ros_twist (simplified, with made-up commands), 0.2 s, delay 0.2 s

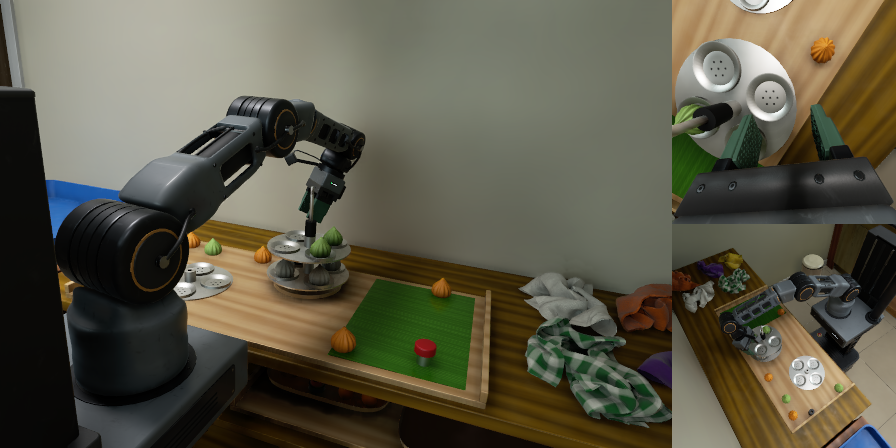R 622 -19 165, -28 32 -91, 77 64 -1, 58. Base. Camera -344 -404 466, 91 30 -30, 33 -94 7

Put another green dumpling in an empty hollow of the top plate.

twist: {linear: {x: -0.016, y: 0.240, z: -0.026}, angular: {x: -0.10, y: -0.11, z: 0.46}}
gripper: {position: 0.058}
cmd_vel: {linear: {x: 0.000, y: 0.000}, angular: {z: 0.00}}
